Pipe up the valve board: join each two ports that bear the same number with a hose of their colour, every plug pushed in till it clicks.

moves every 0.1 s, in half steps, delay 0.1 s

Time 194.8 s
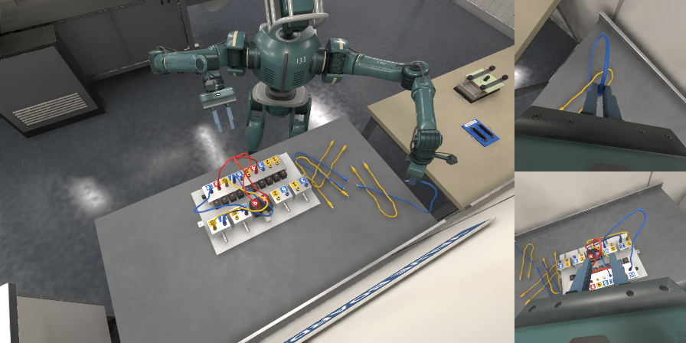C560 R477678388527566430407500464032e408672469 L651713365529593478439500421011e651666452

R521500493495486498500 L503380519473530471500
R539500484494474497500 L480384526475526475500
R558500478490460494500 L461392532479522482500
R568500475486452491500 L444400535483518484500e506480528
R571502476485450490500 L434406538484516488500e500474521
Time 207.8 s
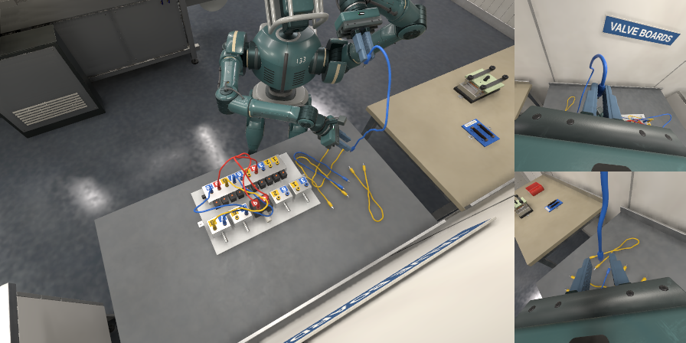C560 R589704395581558490487500401032e475680427 L577618404525542413404500472011e629627466

hold
R509508500
R518518500
R524524498
R525520496
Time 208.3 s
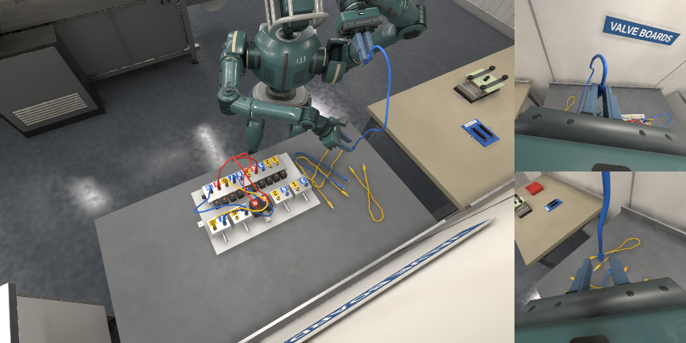C560 R592707394581558490487500401032e478681427 L577618404525542413404500472011e629627466

R521514498
R513510500
hold
hold
R500500500
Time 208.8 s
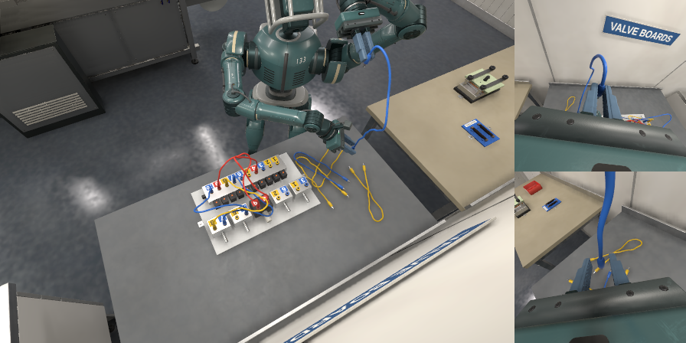C560 R595709394581558489487500401032e481683427 L577618404525542413404500472011e629627466

hold
R500500500500500500468
hold
hold
hold
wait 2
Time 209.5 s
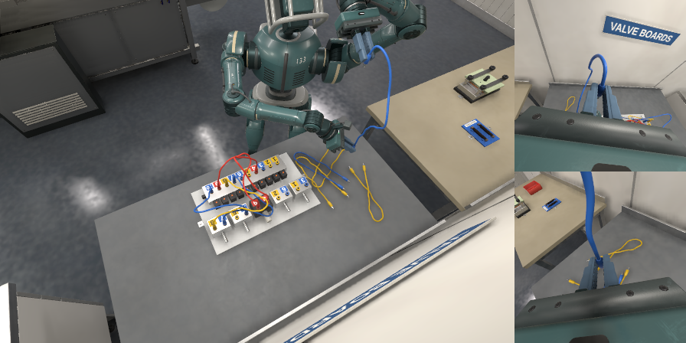C560 R595709394581558489487500401011e481683427 L577618404525542413404500472011e629627466

R499496498 L502504499
R494474497500504500500 L506522494500502500500
R485448492500506500500 L511546487500506500500
R466418484500512500500 L519576476500508500500
R447402474500518500500 L525596471500510500500
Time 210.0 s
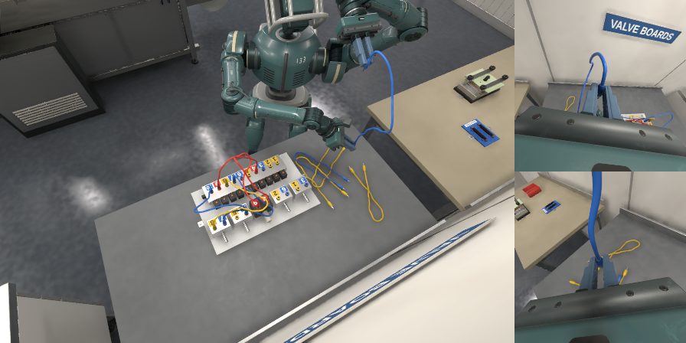C560 R594704393581558488485500401011e480679427 L578622403523542412403500474011e632630465

R422408460499526498500 L526608468500510500500e559562491
R402432452499532498500 L526610468500512500500e554564496
R387460445500536500500 L526610468502512499500e553566497
R380480441500538500500 L526610468502512499500e548570497
R378492441500540500500 L526610468500510500500e546572501
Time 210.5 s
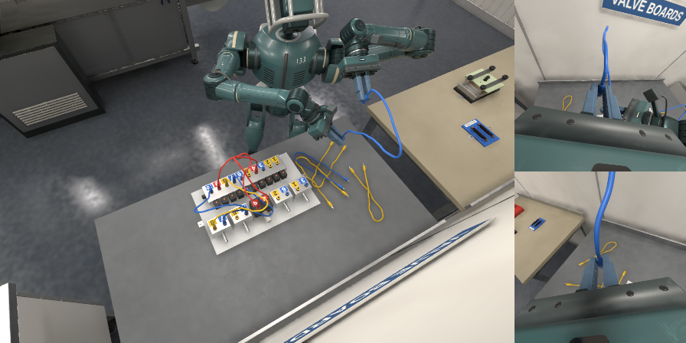C560 R569684381575557466458500409011e459664432 L585652394514542410401500485011e649650462

R379496442499542498500 L526610468500510500500e541570505
R380512444499540498500 L527606470500510500500
R389534448500536500500 L524598473500510500500
R417572458500528500500 L518574479500508500500
R449602473500518500500 L510548485500506500500
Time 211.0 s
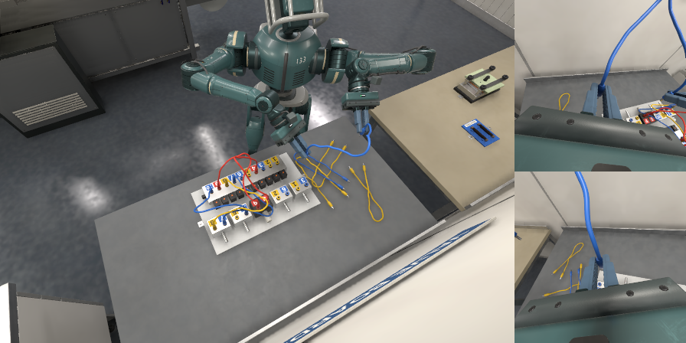C560 R541687368560556444432500427011e444662438 L591678387506542410400500493011e657664464

R477620487 L505522493
R491620496
R500622500
R500620500
R500616500
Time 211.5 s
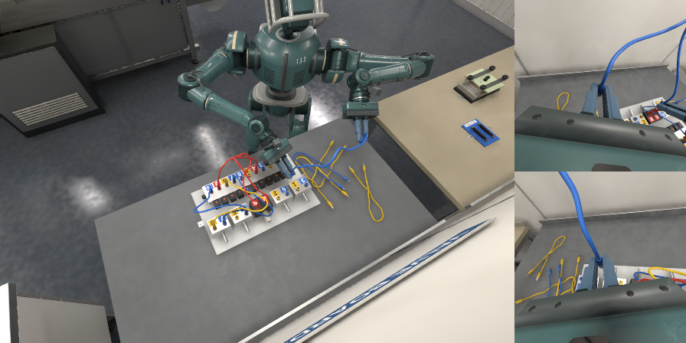C560 R534719365556557440426500432011e439680436 L593684385504542409400500496011e659669465

R499608498e503568494
R499580498e505552497 L500500500
R500552500498502501500e505534497
R501524502e502518499 Le501494502
R501510502500500500500
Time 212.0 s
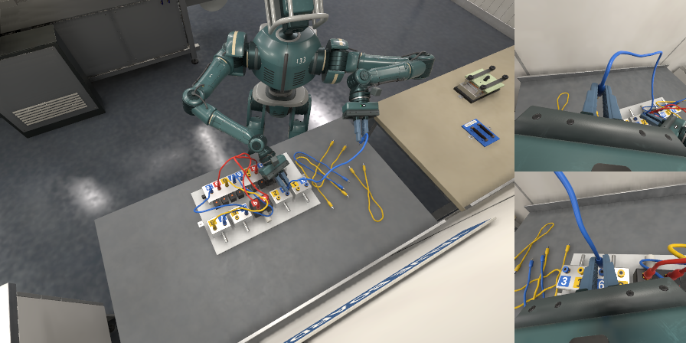C560 R534740365556556439426500432011e440691435 L593684385504542409400500496011e659669465

R499498498
R500504500
hold
hold
hold
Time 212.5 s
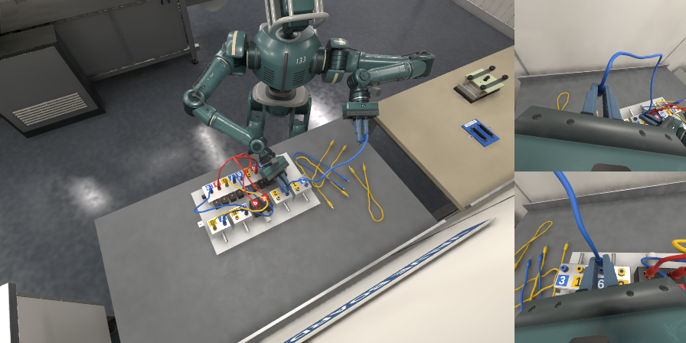C560 R535741365556556439426500432011e440692435 L593684385504542409400500496011e659668465

hold
R505504502
R509510504
R506514503
R501516502
R500518500
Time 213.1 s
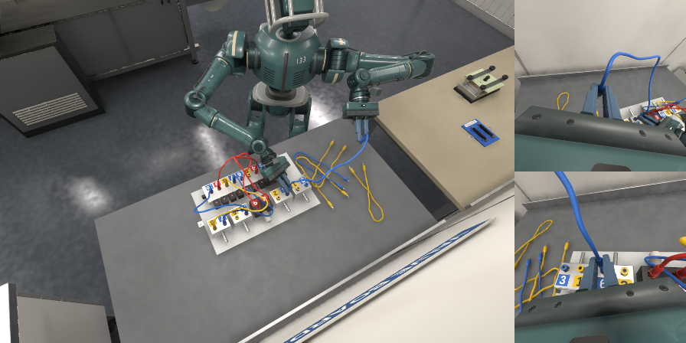C560 R536743365556557439426500432011e441694435 L593684385504542409400500496011e659668465

R500520500
R500522500
R500528500
R499538498504500503500
R501542497506500503500
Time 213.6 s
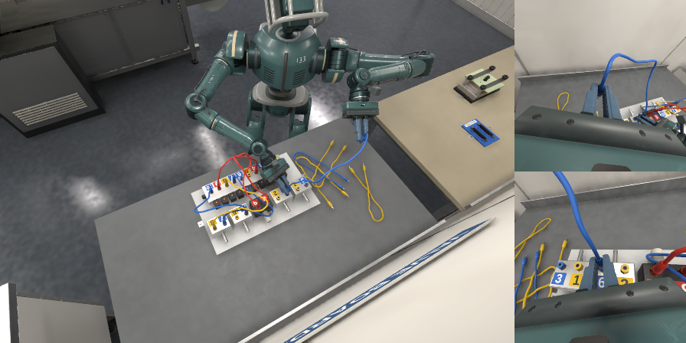C560 R536747366556555438426499432011e441698435 L592684385504542409400500496011e659668465

R501546497
R501550497507502505500
R501556497
R501552497
R501540497
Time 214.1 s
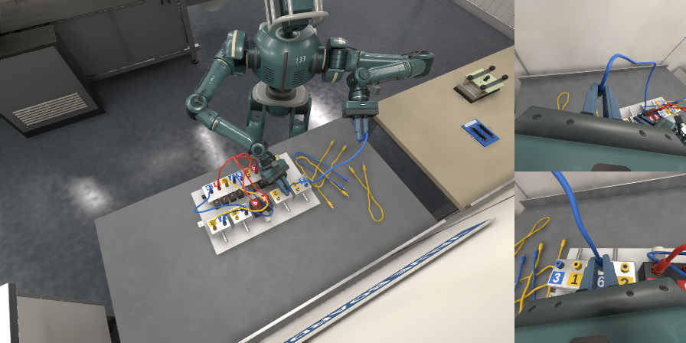C560 R536748366556555438426500432011e442700435 L592683386504542409400500496011e659668465

R502524499506500503500e508490494
R500510500504500503500e503488496
R500498500503500501500
R500496500
hold
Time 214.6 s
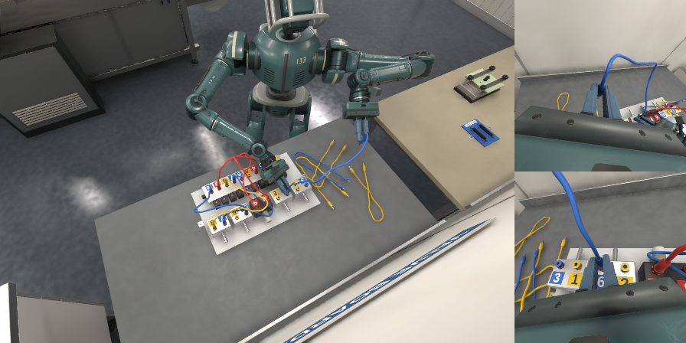C560 R536748365556556439426500432011e442698435 L593684385504542409400500496011e659669465

hold
hold
R500498500500500500512
R498498501
R493492508
R484486517
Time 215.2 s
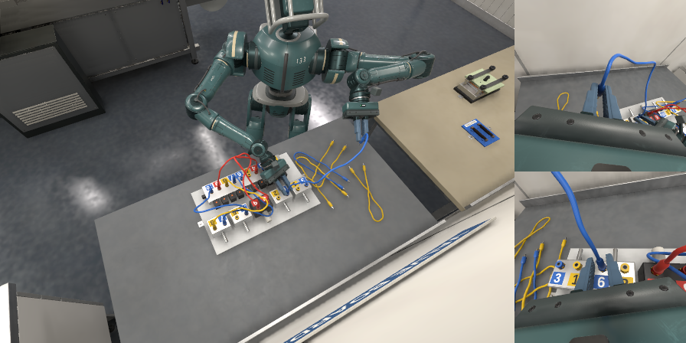C560 R536748366556556439427500432023e442697435 L593684385504542409400500496011e659668465

R480468522502500504500
R481450524506500508500 L496500502
R484430517513500511500 L473500505
R485416510517498516500e505394502 L444498510500502500500
R480400501518494517500e512394505 L406498514500504500500
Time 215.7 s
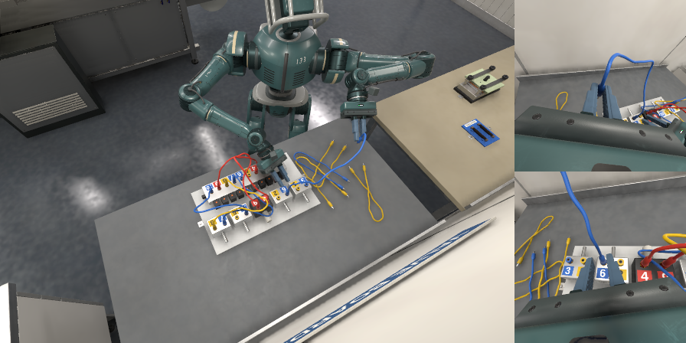C560 R531733370552565444427500432023e437681437 L587684386503542409400500496011e656665461

R477390494519490519500 L379496519500506500500
R473384492518486517500 L365498522500506500500e395420418
R470382491517484516500 L365498522500506500500e381426425
R465384489515484515500 L366496524500506500500e375438435
R458386484511482512500 L366498524500508500500e371452444
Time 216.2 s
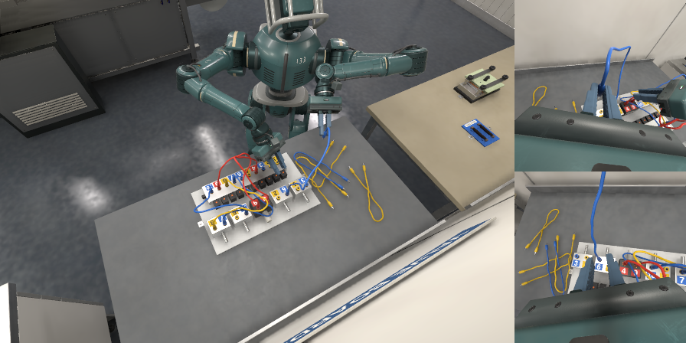C560 R523703368546580460435499424023e441664439 L554683391499542409400500501011e628646442

R441398479504482503500 L365498522500508500500e367462455
R423414471496482493500 L365498522500508500500e368472469
R404434465488482482500 L364498525500506500500e368480477
R396454462483484473500 L366496524500506500500e371488487
R388468460479486466500 L366498524501508502500e374496497
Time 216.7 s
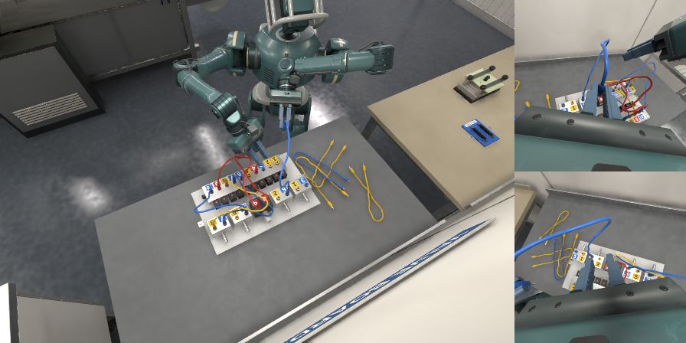C560 R505683361556575465446500416023e438663441 L523682397495542410400500506011e600640434

R389474462478484462500 L367500523500508500500e378502506
R392476463478486462500 L369502522500508500500
R400476465479486466500 L372512519498506501500
R423482475486490474500 L392546505498506501500
R453488484491494482500 L421582492498506501500
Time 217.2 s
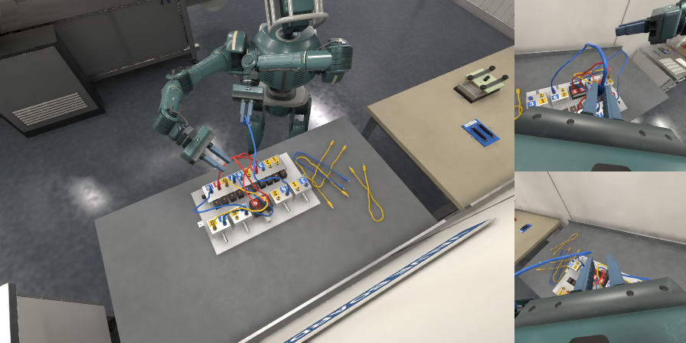C560 R477676352580546462457500410023e429675443 L488684402490542410401500511011e568641436

R479496491 L464608479
R495498496499498498500 L496618471
L513622466e489554474
L519622467e490554478
L519622467e496576468
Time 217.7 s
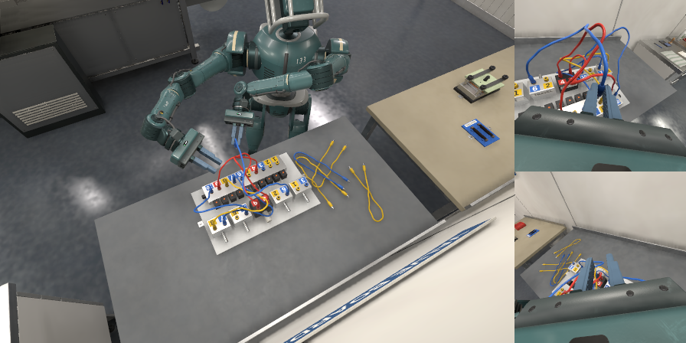C560 R473675350584541463460500409023e431677441 L483713395488542410401500513011e555655432

L517618468e498590467
L517614468e502582474
L515606474e507584478
L510580481e508568485
L509552486e502548492
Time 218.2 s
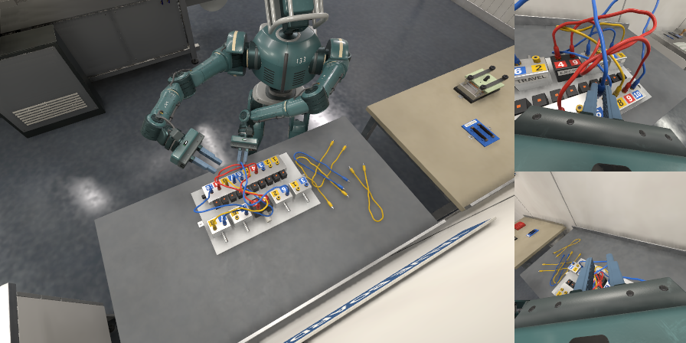C560 R473675350583541463459500409023e431677441 L487742388488542410401500513011e555676425

L504526491
L503510496
hold
L500500500
hold
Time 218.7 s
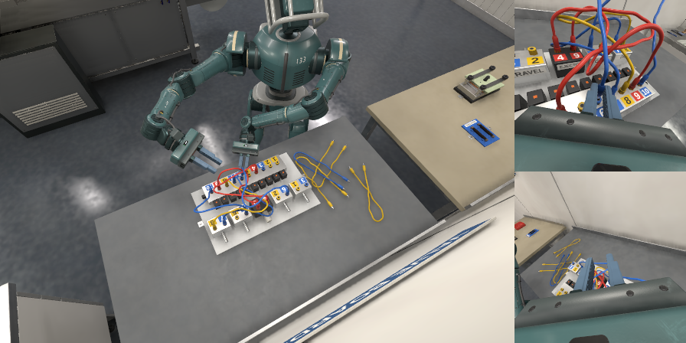C560 R473675350583541463459500409023e431677441 L488747386488542410401500513011e555683424

hold
hold
hold
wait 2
L496506497
L493510495499500498500
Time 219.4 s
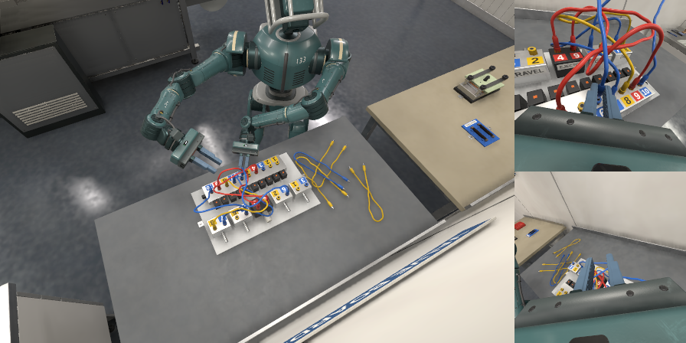C560 R473675350583541463459500409023e431677441 L488747386488542410401500513011e555682424

L494512497
L497512499
L500514500
L500518500e503524496
L500524500e505530497
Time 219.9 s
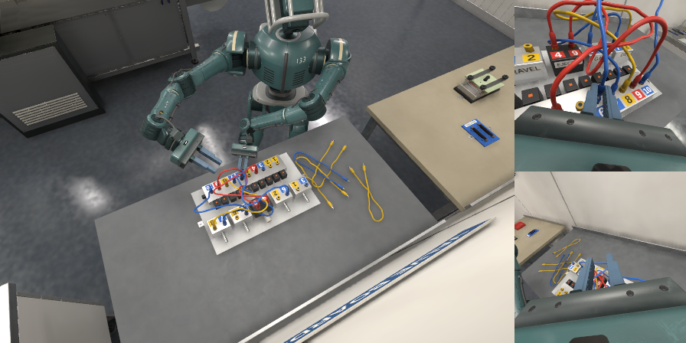C560 R473675350583541463459500409023e431676441 L487750386488542410401501513011e554686424

L500530500502500499500e504534498
L500536500506500499500
L500540500
L500544500511500499500
L500548500
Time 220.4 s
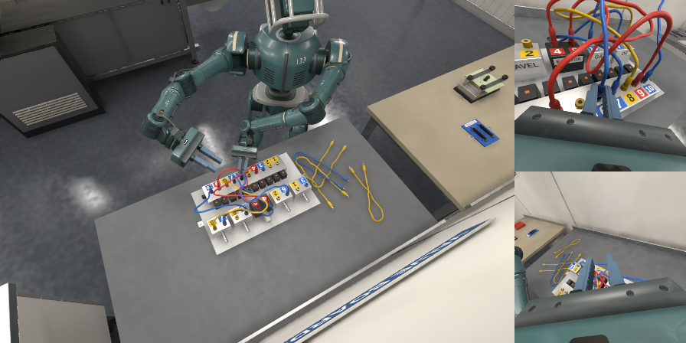C560 R473674351583541463459500409023e431677441 L487753386489539409401500513011e554690424

L499548498
L500546500512502498500
L500536500
L500524500512502498500
L500510500510502497500
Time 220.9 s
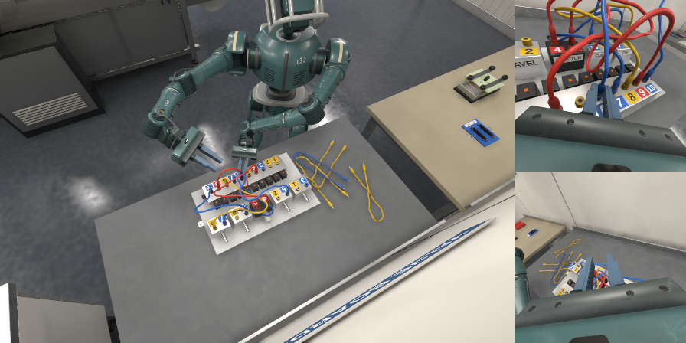C560 R473675351583541463459500409023e431677441 L487754386489539408401501512011e554692425

L500498500506502499500
L500496500
hold
L501496502500500500500
hold
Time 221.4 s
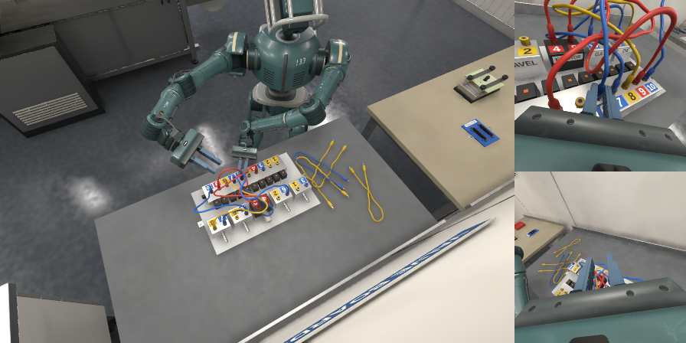C560 R473675350583541463459500409023e431677441 L487754386488542410401501513011e555690424

hold
R501500502 L501498502500500500512
L500498504
L503496514
L502488524501500502500
L501472536505500502500
